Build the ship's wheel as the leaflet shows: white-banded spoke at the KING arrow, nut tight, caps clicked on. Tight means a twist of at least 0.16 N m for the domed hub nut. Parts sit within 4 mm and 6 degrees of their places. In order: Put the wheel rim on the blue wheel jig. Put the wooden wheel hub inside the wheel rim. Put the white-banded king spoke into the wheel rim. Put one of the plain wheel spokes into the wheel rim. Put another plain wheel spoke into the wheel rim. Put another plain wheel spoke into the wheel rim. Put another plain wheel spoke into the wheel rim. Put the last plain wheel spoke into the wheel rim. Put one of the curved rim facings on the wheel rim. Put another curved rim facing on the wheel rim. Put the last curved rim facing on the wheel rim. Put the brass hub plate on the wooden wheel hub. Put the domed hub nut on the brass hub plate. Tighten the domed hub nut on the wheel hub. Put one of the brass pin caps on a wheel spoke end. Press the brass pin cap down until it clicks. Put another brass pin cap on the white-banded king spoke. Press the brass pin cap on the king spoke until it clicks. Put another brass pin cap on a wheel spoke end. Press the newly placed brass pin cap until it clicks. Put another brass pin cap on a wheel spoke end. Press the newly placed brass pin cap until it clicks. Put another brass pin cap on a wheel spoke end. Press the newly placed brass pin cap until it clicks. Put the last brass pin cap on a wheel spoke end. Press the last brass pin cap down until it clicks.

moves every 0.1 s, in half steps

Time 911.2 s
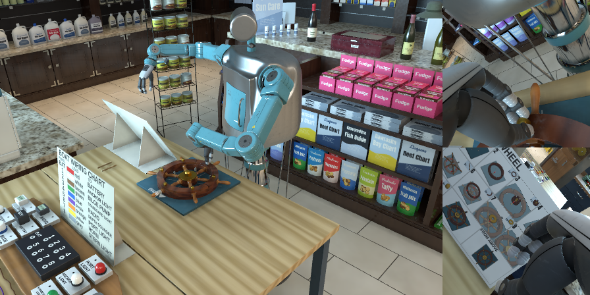C528 R393682769500600500448500414033t515523624i521571626m504571625e471640811 L479730652500600500474500404008t516467624i521444626m504444625e522678583

hold
hold
hold
Lt500495499i500504499m500502499
Lt499500500i500499500m500501500
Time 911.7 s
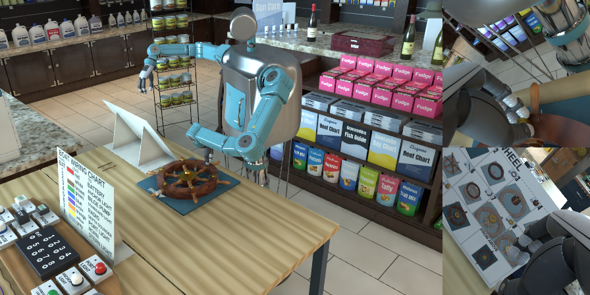C528 R393682769500600500448500414033t515523624i521571626m504571625e471640811 L479731652500600500474500404008t516467624i521444626m504443625e522678583

Lt500501500m500499500
Lt500501500i500498500m500498500
Lt500502500i500498500m500498500
Lt500503500i500497500m500497500
Lt500508500i500490500m500491500
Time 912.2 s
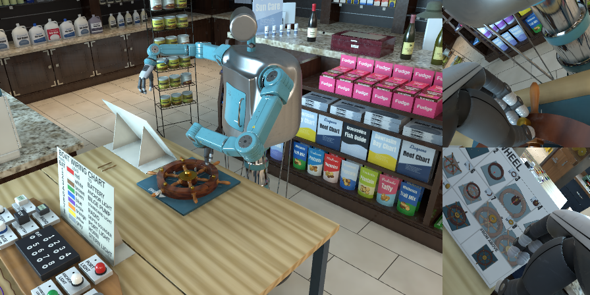C528 R393682769500600500448500414033t515523624i521571626m504571625e471640811 L479731652500600500474500404014t515470625i521441626m504441626e522678583

Li500489500m500490500
Lt500504500
hold
hold
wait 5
L500498500
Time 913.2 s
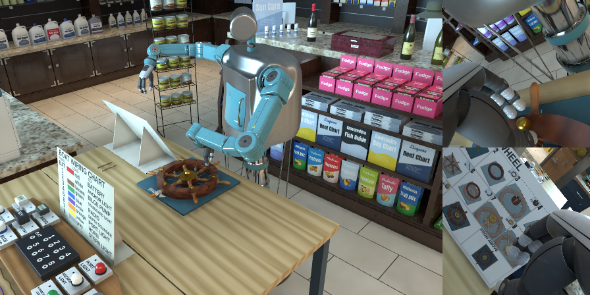C528 R393682769500600500448500414033t515523624i521571626m504571625e471640811 L479731652500600500474500404031t515476625i521430626m504431626e522678583

L500496500
L500490500
L500484500
L500480504
L503482514
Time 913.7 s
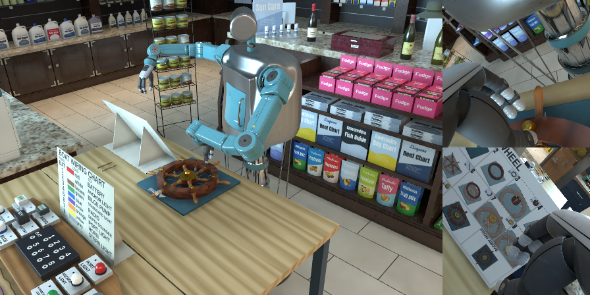C528 R393682769500600500448500414033t515523624i521571626m504571625e471640811 L479728652499600500474500404031t515476625i521430626m504431626e522677583

L503488524500500498500
L503498526
L503506520
L502512510
L500514502
